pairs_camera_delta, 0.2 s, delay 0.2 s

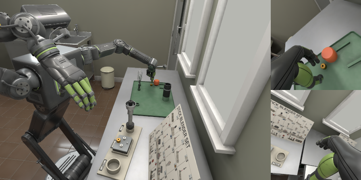R -181 26 490, -4 86 51, 92 23 -32, 96, tips 15 -12 123, 21 106 124, 4 106 125, -13 107 122, -28 104 102. L 150 -91 1425, -3 86 51, -8 50 -86, 32, tips 14 -24 124, 24 -70 125, 6 -71 125, -10 -40 66, -21 -39 59. Base. Camera 721, 3 -86 -51

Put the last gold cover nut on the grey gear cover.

R: position x=+0 y=+0 z=+0 rotation rx=+0.1 ry=+0.0 rz=+0.0 | L: position x=-1 y=-11 z=+26 rotation rx=+0.8 ry=-11.8 rz=-6.9 grip=+1 thumb thumb_x=+0 thumb_y=+0 thumb_z=+0 index index_x=+0 index_y=+0 index_z=+0 middle middle_x=+0 middle_y=+0 middle_z=+0 ring ring_x=+0 ring_y=+0 ring_z=+0 little little_x=-1 little_y=+0 little_z=+0 | base forward=+0 left=+0 turn_left=+0.0
